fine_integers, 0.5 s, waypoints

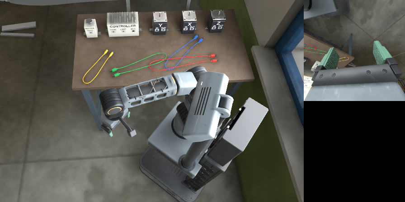R 250 306 1216, 0 0 -100, 0 100 0, 94. Base. Camera -72 537 2163, 26 -37 -89, -79 -61 3
25018,30564,121559,2,31408,-16,9400,0,0,0

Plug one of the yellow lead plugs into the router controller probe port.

25038,30509,121574,2,31414,-11,9400,2984,-367,-2513
